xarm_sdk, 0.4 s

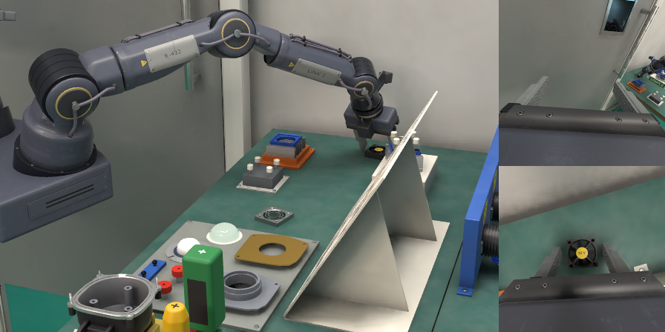R 719 -472 823, 49 7 -87, 15 -99 0, 69. L 253 287 1118, 94 -29 -19, -27 -96 9, 110. Base. Camera -811 -1452 1532, 68 62 -39, 66 -75 -2
right.set_servo_cartesian([718.9, -472.1, 822.8, -180.0, -29.4, 8.4])
right.set_gripper_position(536)
left.set_servo_cartesian([253.0, 287.1, 1117.8, 154.2, -77.6, 9.4])
left.set_gripper_position(850)
base.move(0.0, 0.0, 0.0)

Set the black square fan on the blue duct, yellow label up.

right.set_servo_cartesian([719.2, -471.6, 822.3, -180.3, -29.4, 8.5])
right.set_gripper_position(320)
left.set_servo_cartesian([253.1, 287.1, 1117.8, 154.0, -77.7, 9.6])
base.move(-0.1, 0.0, 0.0)
